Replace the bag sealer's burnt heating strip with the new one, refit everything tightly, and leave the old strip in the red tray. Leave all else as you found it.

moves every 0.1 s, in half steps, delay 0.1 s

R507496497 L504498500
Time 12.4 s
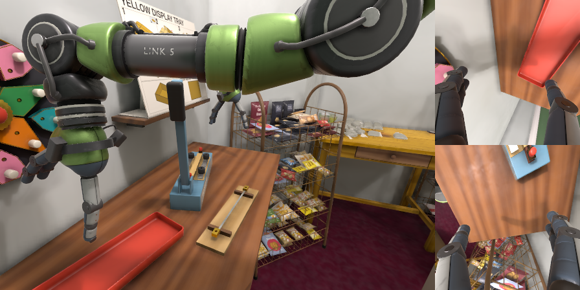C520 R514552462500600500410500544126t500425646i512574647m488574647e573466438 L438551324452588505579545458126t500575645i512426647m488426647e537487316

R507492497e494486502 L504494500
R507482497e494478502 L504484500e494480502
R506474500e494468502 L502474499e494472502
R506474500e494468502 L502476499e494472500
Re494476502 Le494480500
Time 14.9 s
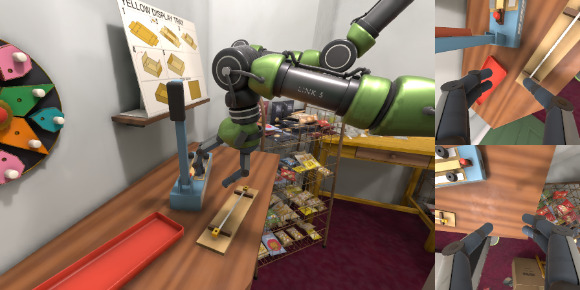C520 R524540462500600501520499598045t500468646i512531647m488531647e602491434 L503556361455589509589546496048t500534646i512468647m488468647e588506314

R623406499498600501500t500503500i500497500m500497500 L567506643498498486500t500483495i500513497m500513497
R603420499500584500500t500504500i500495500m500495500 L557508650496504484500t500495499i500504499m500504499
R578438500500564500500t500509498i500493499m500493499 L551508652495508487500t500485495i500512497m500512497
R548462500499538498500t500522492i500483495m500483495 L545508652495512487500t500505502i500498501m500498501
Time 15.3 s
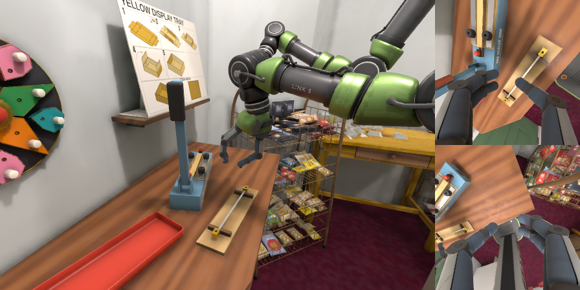C520 R544524462499600500571501571034t500475645i512525646m488525646e621501427 L515557384462592506592538498023t500520643i512479645m488479645e583505322

R522482500499518498500t500504499i500496499m500496499 L543508653495514487500
R508494499t500493502i500504501m500504501 L540508650495516487500
Rt500487505 L539506644495516489500i500497501m500497501
L535504617496514491500
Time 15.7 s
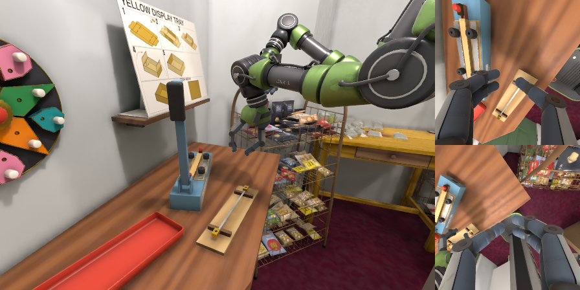C520 R550520463500600500582501558017t500484643i512518645m488518645e625503425 L523559411469595505594531490028t500523645i512478646m488478646e575498341

Ri500502501m500502501 L527502588497510493500
L518500549
L508498520
hold
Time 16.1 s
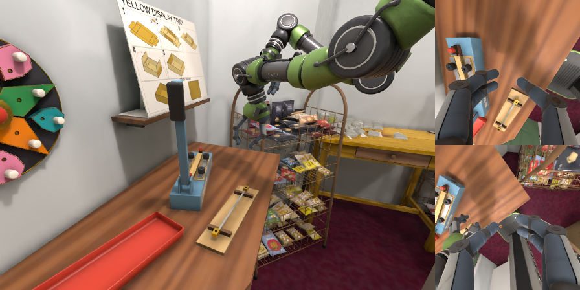C520 R550520463500600500582500558030t500476646i512523646m488523646e625503425 L528560429474596504595526483030t500524645i512477646m488477646e570488356

L499498498
hold
hold
hold
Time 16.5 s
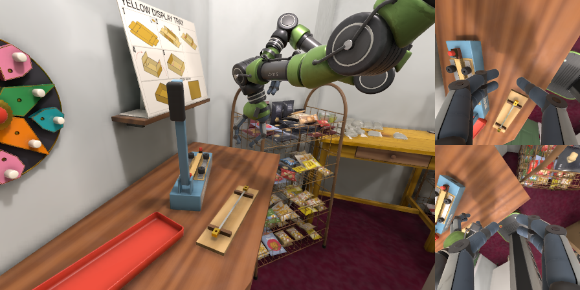C520 R550520463500600500581500558030t500476646i512523647m488523647e625503425 L528560429474597504595526482030t500524645i512477646m488477646e570488357

hold
R503496497 L502496495
hold
hold
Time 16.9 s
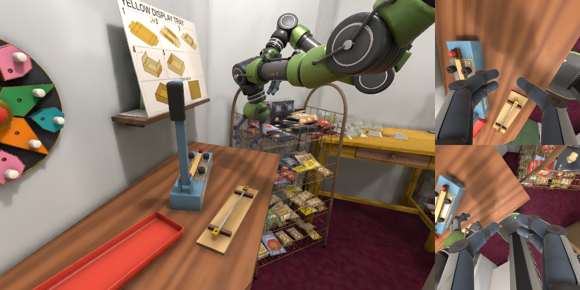C520 R550520463500600500581500558030t500476646i512523647m488523647e625503425 L528560429474597504595526482030t500524645i512477646m488477646e570488357

hold
hold
B503500501
B512500506
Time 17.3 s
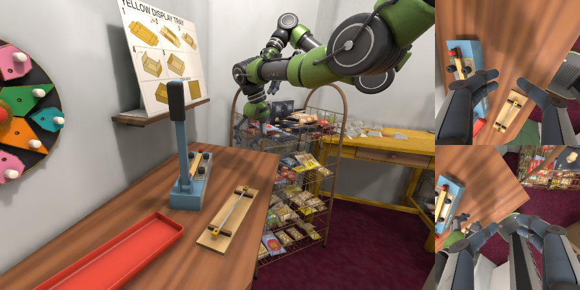C520 R550520463500600500581500558030t500476646i512523647m488523647e625503425 L528560429474597504595526482030t500524645i512477646m488477646e570488356

B524501512
R493502499 L495502498 B534501517
B541501519
B544501521
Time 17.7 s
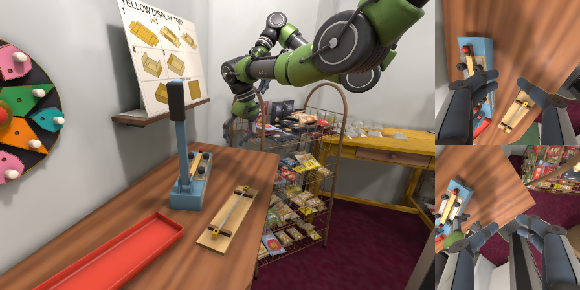C520 R537519463499600500579501561030t500476646i512523647m488523647e614503428 L515560429474596504595527486030t500524645i512477646m488477646e561488358

B542501520
B534501517
B524501512
B512501506
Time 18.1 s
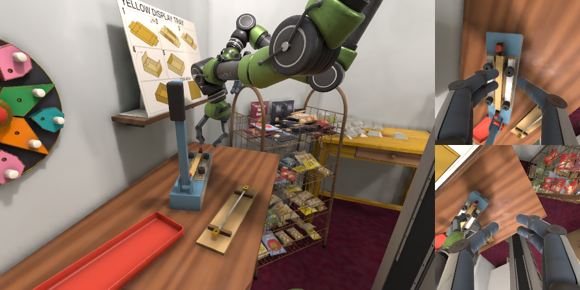C520 R513520465501600500576500565030t500476646i512523647m488523647e594503433 L494561429475597502596525491030t500524645i512477646m488477646e545488360

hold
hold
hold
hold
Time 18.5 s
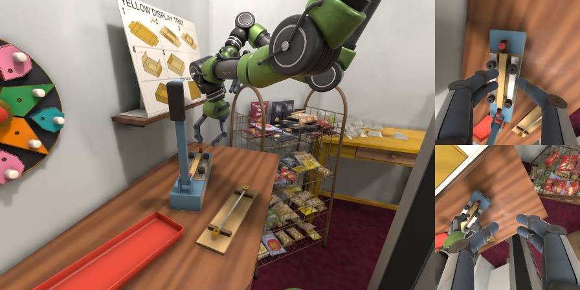C520 R513519464500600500575500566030t500476646i512523647m488523647e591503433 L494560428474596502596526492030t500524645i512477646m488477646e543489360

hold
hold
hold
hold
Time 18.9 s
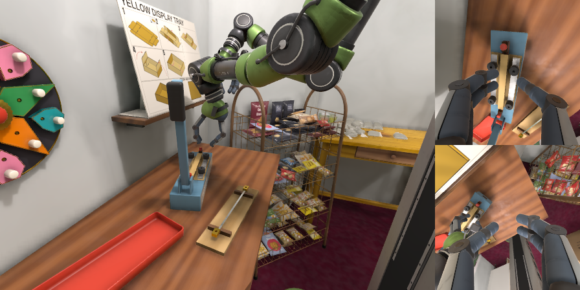C520 R511520464500600500575500566030t500476646i512523647m488523647e590503434 L492561429474597502596526492030t500524645i512477646m488477646e542488360

hold
hold
hold
hold
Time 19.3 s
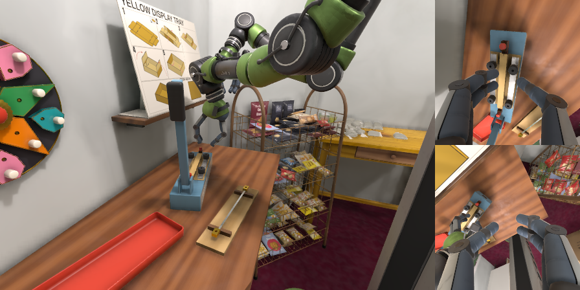C520 R512519464500600500575500566030t500476646i512523647m488523647e590503434 L493560428474597502596526492030t500524645i512477646m488477646e542488360

L502520499
L504536501
L508532500
L506516500
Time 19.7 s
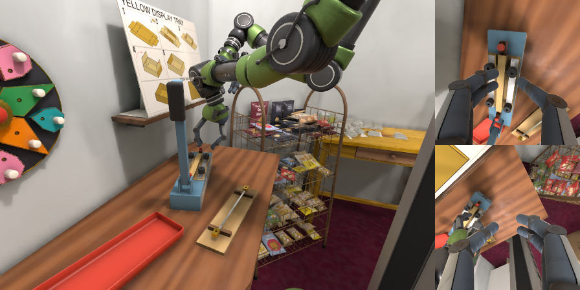C520 R512520464500600500575500566030t500476646i512523647m488523647e590503434 L493564429474597502596526492030t500524645i512477646m488477646e542488361

hold
hold
hold
L501510496
L500520494
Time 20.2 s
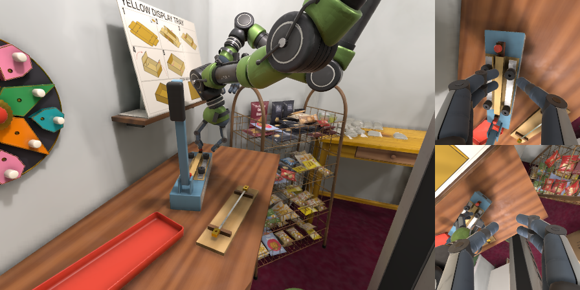C520 R512520464500600500575500566030t500476646i512523647m488523647e590503434 L494565429474597502596526492030t500524645i512477646m488477646e542487361

L500528494
L500530494
L500526494
L499520496
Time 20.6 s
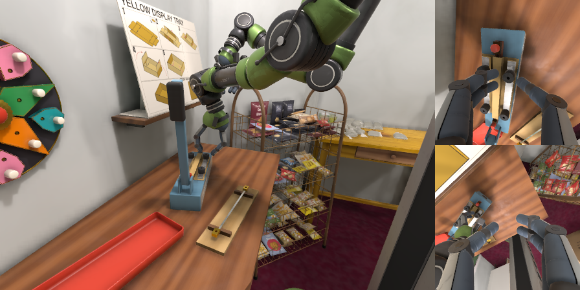C520 R512520464500600500575500566030t500476646i512523647m488523647e590503434 L494570428474597502596526492030t500524645i512477646m488477646e541486362

L499514498
L501510498
hold
hold
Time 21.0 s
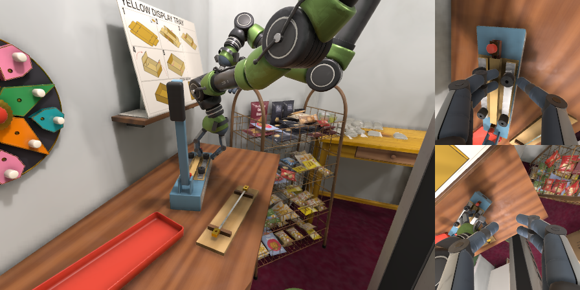C520 R512520464500600500575500566030t500476646i512523647m488523647e590503434 L493573428474597502596526492030t500524645i512477646m488477646e540485363

L501500498
hold
hold
hold
L509500495
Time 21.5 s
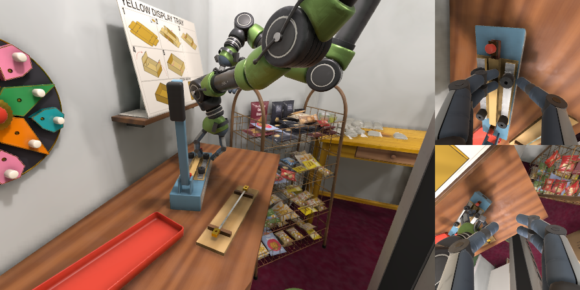C520 R512520464500600500575500566030t500476646i512523647m488523647e590503434 L493574428474597502596526492030t500524645i512477646m488477646e540485364

L515502495
L525502493500504500500
L531502491500508500500
L530502489500510500500
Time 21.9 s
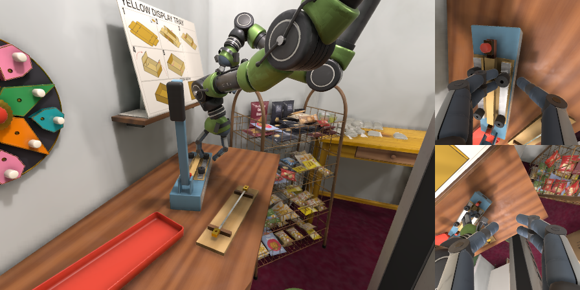C520 R512520464500600500575500566030t500476646i512523647m488523647e590503434 L496574428474597502596526491031t500524645i512475647m488476647e541486363

L530502487500510500500
L524500489i500508499m500505499
Li500511498m500508498
Li500513497m500509498
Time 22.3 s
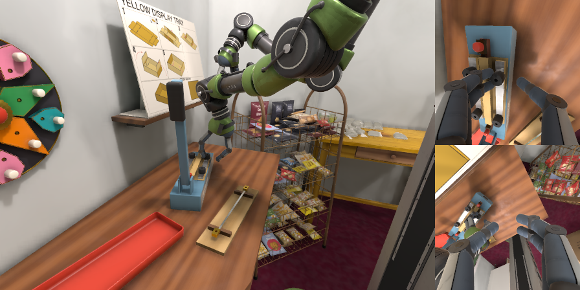C520 R512520464500600500575500566030t500476646i512523647m488523647e590503434 L499574427474596504595527486038t500524645i512468648m488471648e545490360

Li500515497m500510498
Li500516496m500511498
Li500516496m500510498
Lm500508498
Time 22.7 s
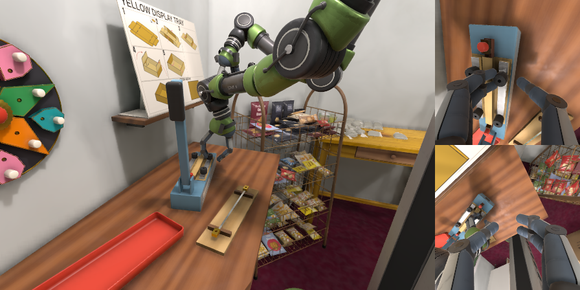C520 R512520464500600500575500566030t500476646i512523647m488523647e590503434 L499574427474596504595527486031t500524645i512475647m488477647e545490359

Li500511497
Lm500504499
L507500494m500503499
L508500493499502498500
L514500490499504498500m500502499
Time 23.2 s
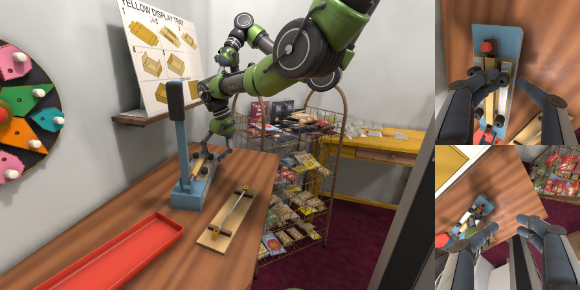C520 R512520464500600500575500566030t500476646i512523647m488523647e590503434 L499574427474596504595527486028t500524645i512478646m488480646e545490359

L519500488499506498500i500508498m500501500
L527500486500510500500
L528500483500512500500m500501500
L532500482500514500500m500501500
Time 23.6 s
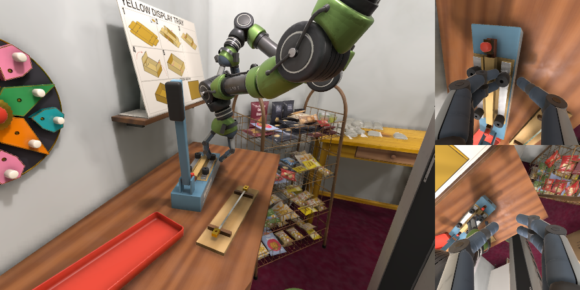C520 R512520464500600500575500566030t500476646i512523647m488523647e590503434 L502574426474596505595526482029t500524645i512478646m488479646e546491358

L534500480498514501500m500500499
L534500482498514501500m500499500
L532500482498514499500i500507498
L530500483499512498500
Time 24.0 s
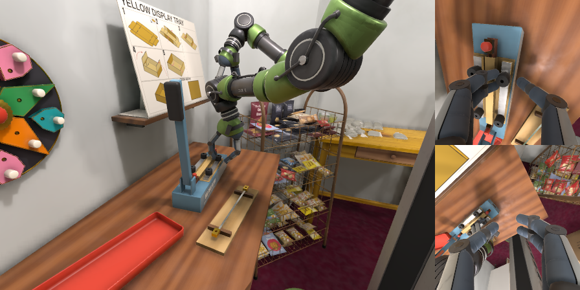C520 R512520464500600500575500566030t500476646i512523647m488523647e590503434 L507574424474596507593526474029t500524645i512478646m488479646e550494355

L526500484500512500500m500498500
L525502484500510500500m500499500
L519502488
L508500493
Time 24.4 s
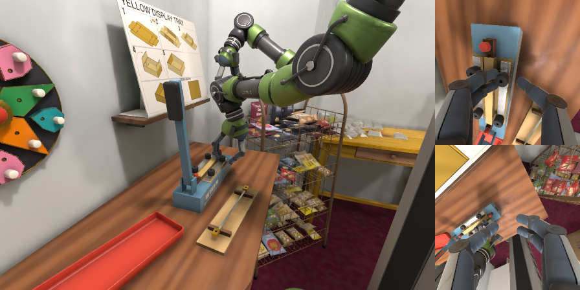C520 R512520464500600500575500566030t500476646i512523647m488523647e590503434 L510574423475596509591526468030t500524645i512477647m488477646e553497352

L495496497
L487494500
hold
L495496497500502500500
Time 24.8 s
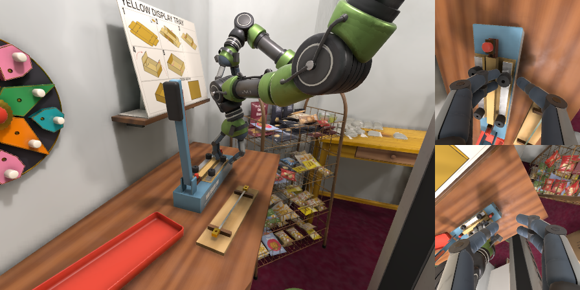C520 R512520464500600500575500566030t500476646i512523647m488523647e590503434 L509574423475597508591526468028t500524645i512480646m488477646e553496352

Li500503499
Li500501499
hold
Li500500499
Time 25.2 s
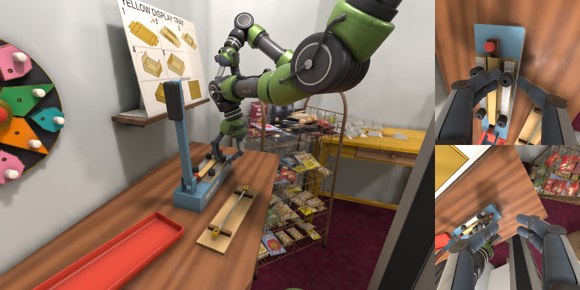C520 R512520464500600500575500566030t500476646i512523647m488523647e590503434 L509574423475597509591526467028t500524645i512481646m488477646e552496352

R503498497500504500500 Li500499500
R503498497500518500500 L501492498i500498500
R502498499500540500500 L501486498
R502498499500564500500 L501478498i500498501
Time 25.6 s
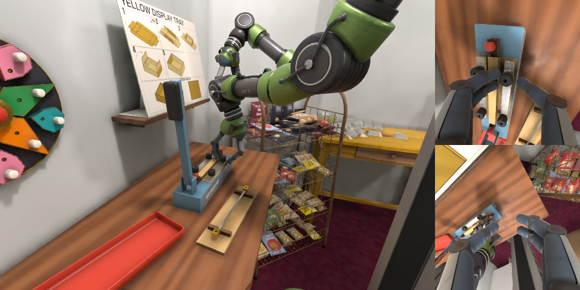C520 R512520464500600500579500561030t500476646i512523647m488523647e591503433 L509573423475597509591526467029t500524645i512480645m488477646e552496352

R504498499500580500500 L501472498i500498501
R504498499500576500500 L503464497501510502500i500498501
R502498499501562502500 L503460497500526506500
R502498499502538501500 L506468498500552513500
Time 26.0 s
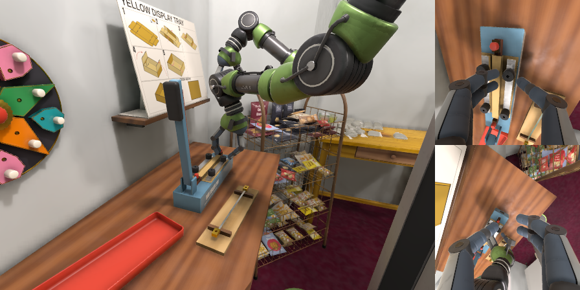C520 R512520465500600499597500523030t500476646i512523647m488523647e595504430 L509568423475596510589527464030t500524645i512478646m488477646e553497352

L506480498499574519500
R502498499502506499500 L504492499494588523500
R501500498 L504498499488596522500
L504500499480598518500
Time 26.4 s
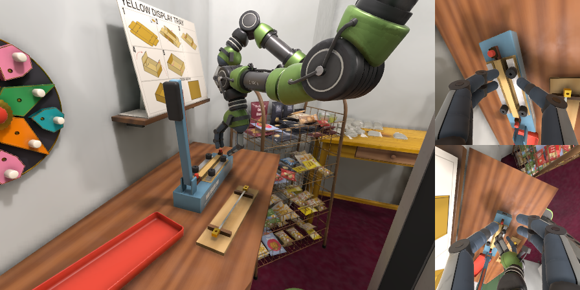C520 R512519465500600500599500511030t500476646i512523647m488523647e596505429 L509565423471594520563534430030t500524645i512478646m488477646e556498349

L502498499475598514500
L500498500469596509500
L498496501466596504500
L498496501462596499500
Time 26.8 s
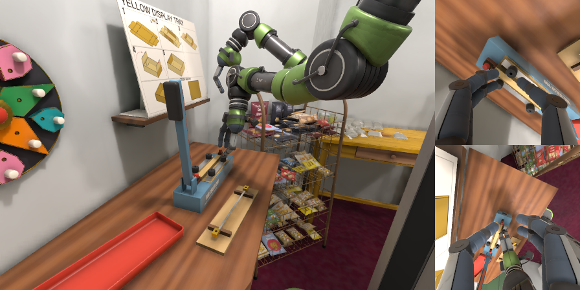C520 R512520465500600500599500511030t500476646i512523647m488523647e596505429 L509565424476595521511525404030t500524645i512478646m488477646e559498351

L498496499463596496500
L498496499467596493500
L497498497471598492500
L495498497474598491500
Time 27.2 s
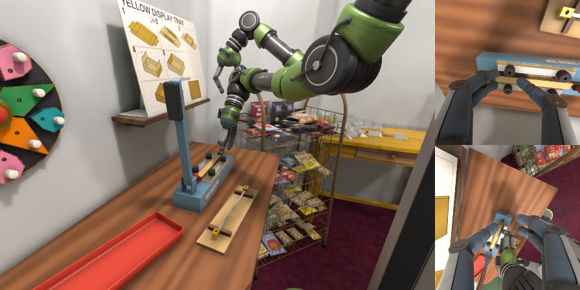C520 R512520465500600500599500511030t500476646i512523647m488523647e596505429 L509565424489599511457505410030t500524645i512478646m488477646e558496355

L495500497481600491500
L498502499485600492500
L497502497489602493500
L498500499494600493500
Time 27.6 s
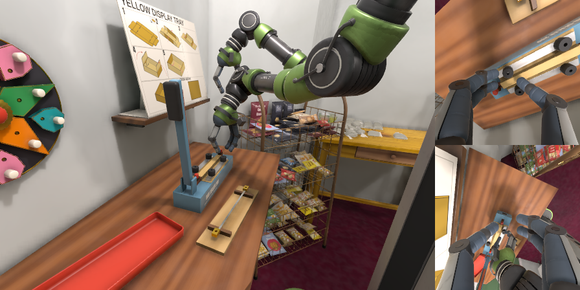C520 R512520465500600500599500511030t500476646i512523647m488523647e596505429 L508565424499600503414500449030t500524645i512478646m488477646e559497353

L497500497496594493500
L497500497498578494500
L499500496498558494500
L499500498499536496500
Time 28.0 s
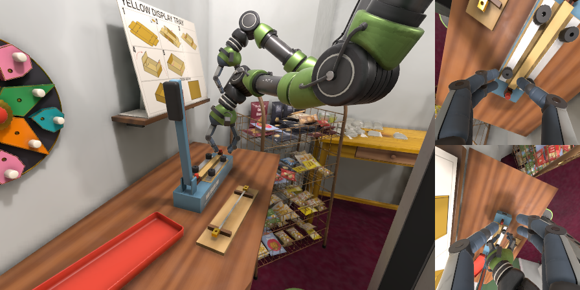C520 R512520465500600500599500511030t500476646i512523647m488523647e596505429 L508565424504600500400504499030t500524645i512478646m488477646e561500347

hold
hold
hold
hold
hold
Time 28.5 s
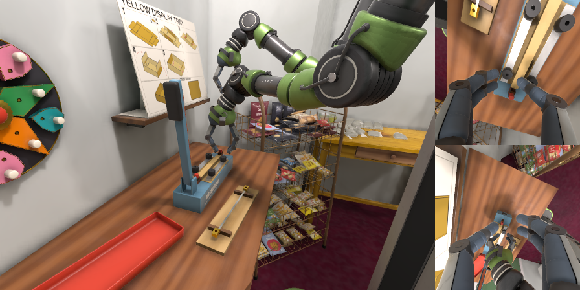C520 R512520465500600500599500511030t500476646i512523647m488523647e596505429 L508565424505600499401505511030t500524645i512478646m488477646e561501345

L501502498
L503504497
L504506499
L502506499
L502506499
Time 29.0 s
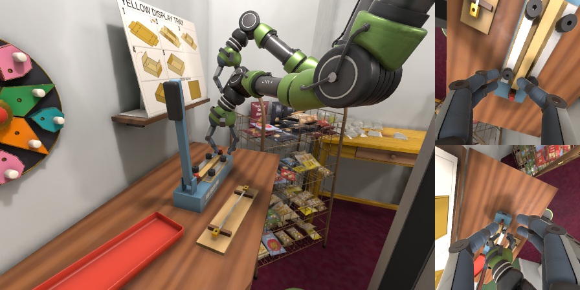C520 R512520465500600500599500511030t500476646i512523647m488523647e596505429 L508566424505600499401505511030t500524645i512478646m488477646e561501345

L501506498
L501506498
L501508498
L501510498
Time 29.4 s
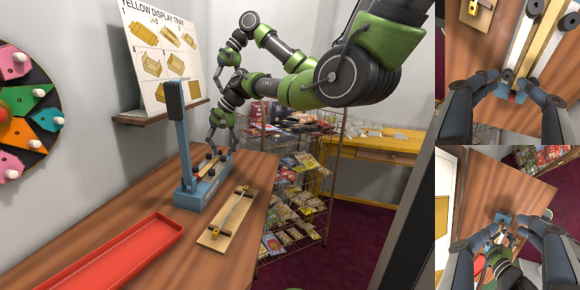C520 R512520465500600500599500511030t500476646i512523647m488523647e596505429 L508568424505600499401505511030t500524645i512478646m488477646e561501346

L501510498
L501510498
L501510498
L501512498
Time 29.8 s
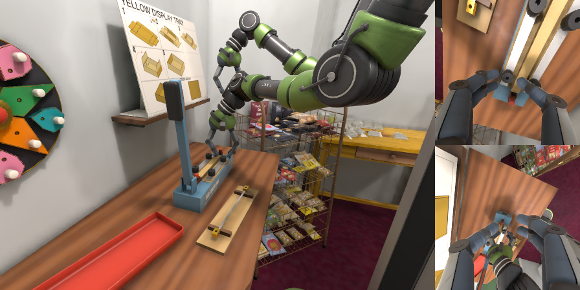C520 R512520465500600500599500511030t500476646i512523647m488523647e596505429 L508570424505600499401505511030t500524645i512478646m488477646e561501346

L501512498
L501512498
L501512498
L501512498
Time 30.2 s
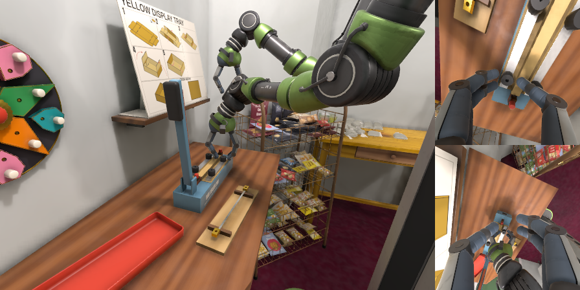C520 R512520465500600500599500511030t500476646i512523647m488523647e596505429 L508572424505600499401505511029t500524645i512478646m488477646e561500346

L503498497
hold
Lt500501501
L501498498
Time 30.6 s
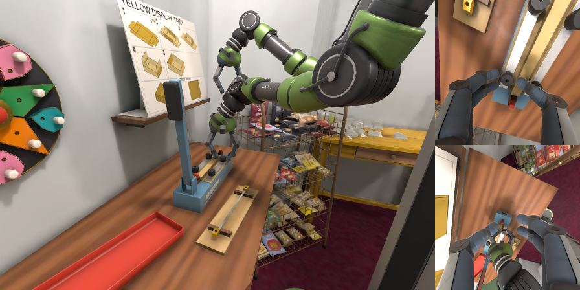C520 R512520465500600500599500511030t500476646i512523647m488523647e596505429 L508572424505600499401505511029t500524645i512478646m488477646e561500346

hold
Lt500501501
Lt500495500i500505500m500507500
L501498496m500510500
L499498496502486499500t500494499i500505500m500506500
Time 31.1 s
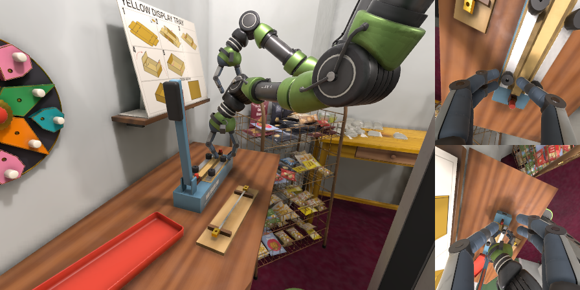C520 R512520465500600500599500511030t500476646i512523647m488523647e596505429 L508572424505600499401505511026t500522646i512479647m488480646e561501346

L499496496502462499500t500494500i500505500m500504500
L501496496500430500500t500495500i500505500m500503500
L503498495500398500500t500499500i500501500m500501500
L503498495500378500500t500495497i500503498m500505498
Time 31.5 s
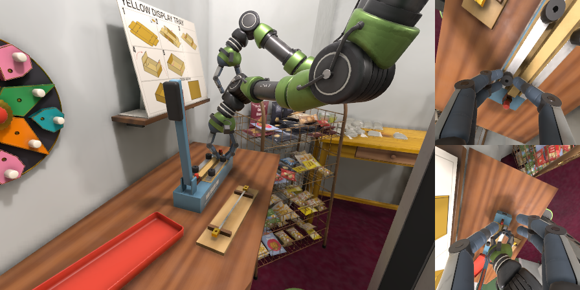C520 R512520465500600500599500511030t500476646i512523647m488523647e596505429 L508571423506600501401506485016t500518646i512485647m488484647e560500348

L503498495499366502500t500489495i500507497m500509497
L501498498498364501500t500486494i500510496m500511496
L501496498498362501500i500508497m500511496
L503496497500362500500t500486495i500508497m500511496
